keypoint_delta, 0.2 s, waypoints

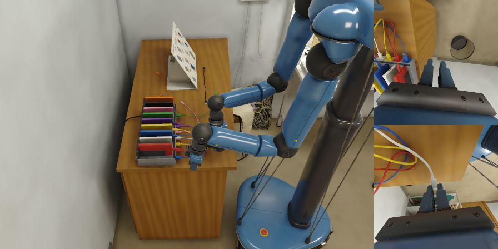R 128 1083 999, 5 94 -34, 99 -1 13, 11. L 14 1010 834, -13 98 14, -14 12 -98, 17. Base. Camera 1915, -1 68 73, 100 1 0

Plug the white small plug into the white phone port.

R496496509505496489483495480 L500500507500500510501497509 B500500500
